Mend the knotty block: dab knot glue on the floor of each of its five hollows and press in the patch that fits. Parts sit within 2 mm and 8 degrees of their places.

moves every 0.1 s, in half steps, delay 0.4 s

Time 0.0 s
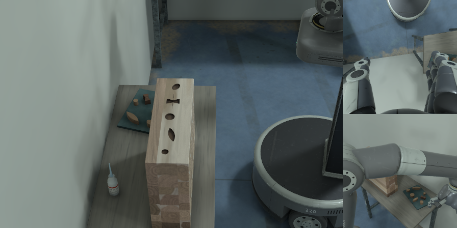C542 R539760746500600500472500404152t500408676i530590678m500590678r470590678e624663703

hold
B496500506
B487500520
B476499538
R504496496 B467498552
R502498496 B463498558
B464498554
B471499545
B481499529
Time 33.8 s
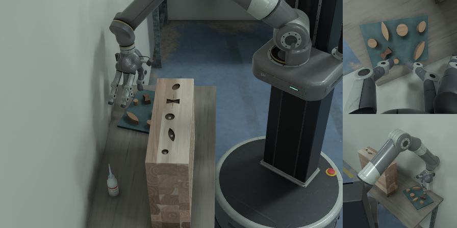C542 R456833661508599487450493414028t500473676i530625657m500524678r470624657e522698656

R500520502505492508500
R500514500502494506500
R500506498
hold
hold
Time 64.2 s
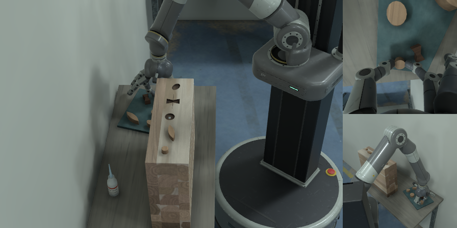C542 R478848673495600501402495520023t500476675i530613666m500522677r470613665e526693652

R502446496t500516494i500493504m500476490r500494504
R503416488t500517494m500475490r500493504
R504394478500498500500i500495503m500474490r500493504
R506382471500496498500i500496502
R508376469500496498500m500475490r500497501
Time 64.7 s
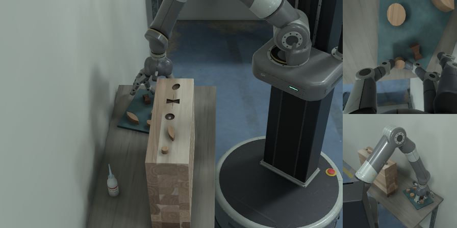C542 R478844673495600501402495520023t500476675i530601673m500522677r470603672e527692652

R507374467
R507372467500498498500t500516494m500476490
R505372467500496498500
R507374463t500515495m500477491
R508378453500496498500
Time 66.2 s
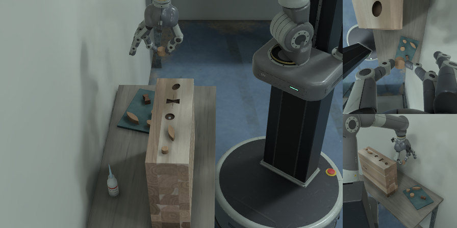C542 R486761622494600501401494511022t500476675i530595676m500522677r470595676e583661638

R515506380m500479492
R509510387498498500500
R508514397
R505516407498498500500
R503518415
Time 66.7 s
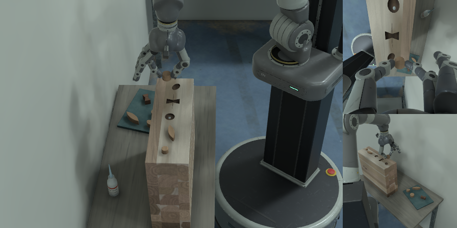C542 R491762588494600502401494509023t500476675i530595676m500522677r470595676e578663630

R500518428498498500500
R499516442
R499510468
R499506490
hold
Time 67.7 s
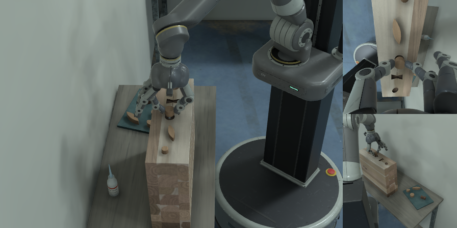C542 R492768558494600501400494507023t500476675i530595676m500522677r470595676e568668617

R500514502
R502510502
R500508500
hold
hold
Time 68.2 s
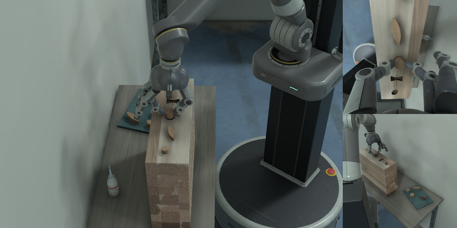C542 R492771558494600501400494507023t500476675i530595676m500522677r470595676e568668617

hold
R500502500
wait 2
Rt500507498m500489496
Rt500499500m500499500
Rt500498500m500501500
Rt500497500m500502500
Rt500496500m500503500
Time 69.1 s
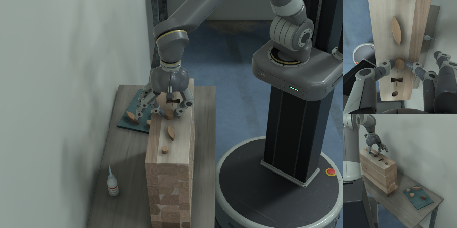C542 R492772559494600500400494507023t500476675i530595676m500522677r470595676e567669617

Rt500495500m500503499
hold
Rt500495501m500501500
hold
Rt500496501
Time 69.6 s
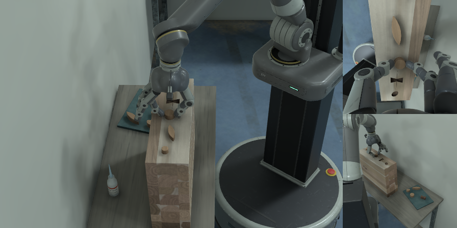C542 R492772559494600500400494507030t500473675i530595676m500526678r470595676e567669617

R500494500t500496501
R500480500t500496501
R498470500t500498500i500510495m500501500r500510495
R494470500t500500501i500517491r500517491
R482480501t500501500i500517490r500517490
R466494505i500516489r500516489
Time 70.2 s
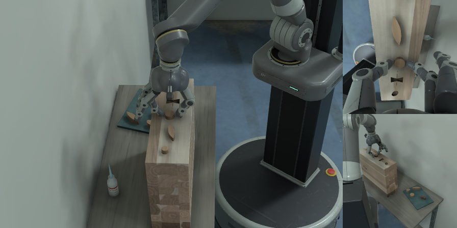C542 R492771559494600500400494507035t500469676i530595676m500528678r470595676e568668617

R462504505i500514490r500513490
R468510503i500510492r500510493
R482514501i500506495m500501500r500506495
R492516501500500500500r500503498
R498514500
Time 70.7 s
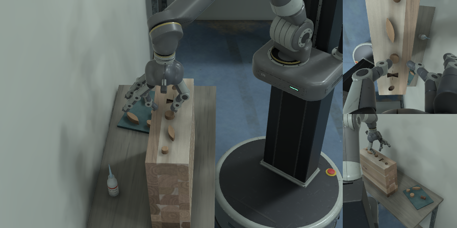C542 R486767559494600500400494507036t500469676i530618662m500528678r470618662e565669616

R500512500r500504496
Rt500499500r500503497
Rt500499501
Rr500503497
Rt500498501
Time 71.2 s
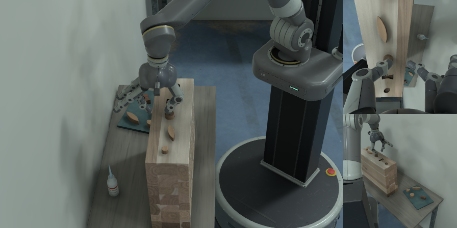C542 R483769559495600500400495507036t500470675i530624657m500529678r470623659e562671615

hold
R498504500
R500494500t500498502
R496478500
R490460499t500500501
R484460497t500501499e490500505
R482470495t500501499
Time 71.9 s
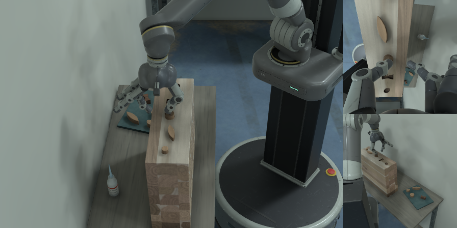C542 R483769559495600500400495507038t500468676i530624657m500529678r470622659e562671615

R484482497
hold
hold
hold
Rm500500501
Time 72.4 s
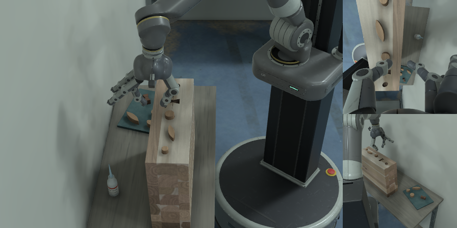C542 R480760559495600500400495507037t500468676i530624657m500529678r470622659e561671616

Rt500491503i500496504m500509503r500499501
Rt500471506i500485511m500528505r500488508
Rt500452503i500474517m500542503r500476515
Rt500448497i500472516m500550497r500477514
Rt500465495i500480510r500481510
Rm500519496
Rt500490497
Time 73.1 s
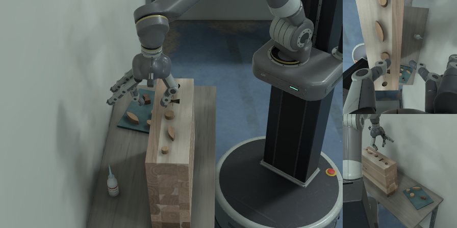C542 R479760559495600501400495507057t500460679i530619662m500540681r470619662e561671616

Rm500502499
R498500500t500501499i500495501m500496500r500494501
R489498507496500500500t500512499i500487500m500488499r500487500
R475498514490502501500i500488500r500488500
R460498521486504501500t500509498i500489499m500490499r500490499
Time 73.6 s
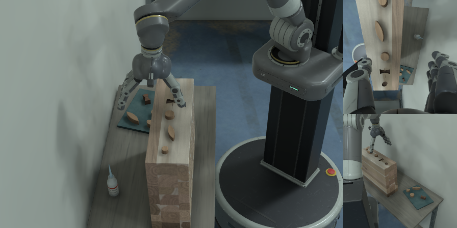C542 R479760559495600500400495507152t500410677i530591678m500590679r470592678e561671616

R450498526482504501500t500507500i500489500m500489500r500489500
R442500529478504502500t500507500i500488500m500488500r500489500
R440504531476506502500t500507500i500488500m500488500r500488500
R444512529474506502500t500507500i500488500m500488500r500489500
R450518526474504504500t500508500i500488500m500488500r500488500
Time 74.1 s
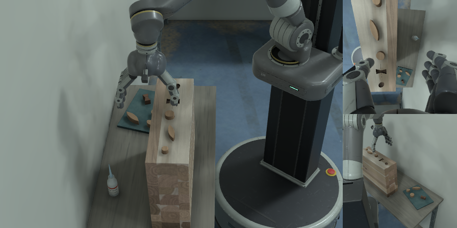C542 R472759562494600493401495509132t500420676i530575678m500576678r470576678e558671619

R456524524474504504500t500509500i500488500m500488500r500488500
R463532519474504504500t500510499i500488500m500488500r500488500
R469542514472504502500t500510499i500488500m500488500r500488500
R475546512472502504500t500511500i500488500m500488500r500488500
R481554512474502504500t500511500i500488500m500488500r500488500
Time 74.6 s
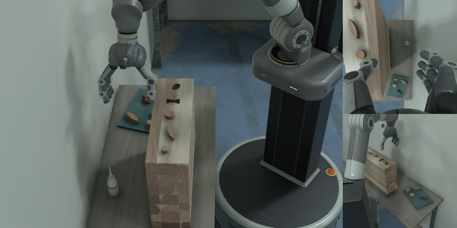C542 R457762569491595471401496515103t500430676i530556678m500557678r470558678e551673626

R489560507474502504500t500511500i500495500m500495500r500490500
R492566505474502504500t500511500i500495500m500495500r500495500
R496570502474502504500t500512500i500497500m500496500r500496500
R498572500472502504500t500512500i500497500
R500572500474502504500t500501500i500499500m500499500r500499500
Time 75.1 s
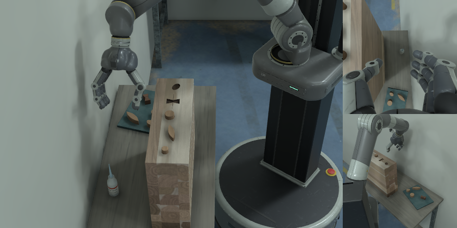C542 R450775572488585449402497518071t500445676i530539678m500539678r470540678e544677634

R500570502474500504500t500506499i500495499m500495499r500496499
R500570500474500504500t500504500i500499500m500499500r500499500
R498572500474502504500t500505500
R498572498474504504500i500500501m500500501r500499500
R500572498476506504500t500509498i500496499m500496499r500496499
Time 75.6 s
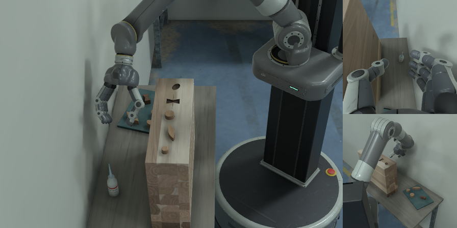C542 R449793572485571431402498520054t500457676i530535678m500535678r470535678e532686646

R500572498478508504500t500502500i500501500m500501500r500501500e456588574
R498572496478508506500e460598575
R498572496478510506500e465604569
R498572494478514506500e473610564
R498570494481516508500e481616564
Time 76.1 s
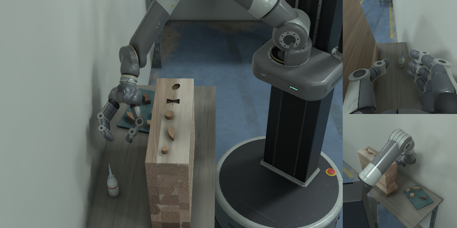C542 R448812571480553417403500523043t500465675i530532678m500532678r470532678e519706664

R496566496483514507500t500499500
R496558496484514505500
R498544496488512503500
R500528496492508503500
R500514498
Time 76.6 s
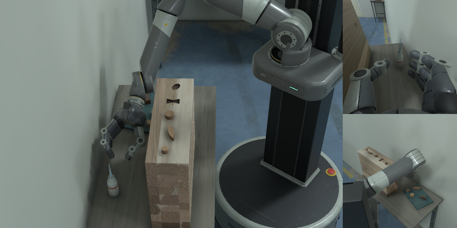C542 R446830570470537412405499533047t500464676i530534678m500534678r470534678e512729677

hold
R500500498500502500500
hold
R502500500
R502500498
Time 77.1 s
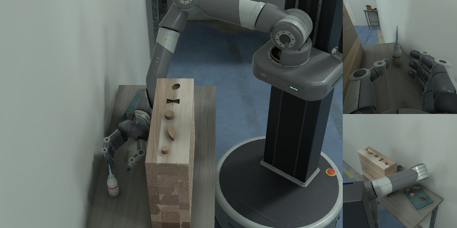C542 R445840570461528412409500540047t500463676i530534678m500534678r470534678e511747684

R497504488498496500500
R492510475496494502500
R487516459496492502500
R486520449494490502500
R484520447494488502500
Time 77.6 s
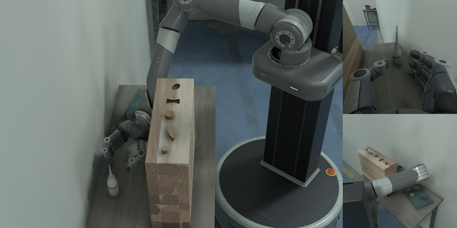C542 R445840569461527412409500541047t500463676i530534678m500534678r470534678e511748683

R484516451494488502500
R487510461496492500500
R492506473498494500500
R497504488
hold
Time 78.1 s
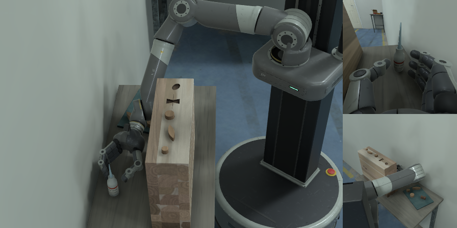C542 R441844557469522407405500532047t500463676i530534678m500534678r470534678e505757670

hold
R500498500
hold
hold
hold
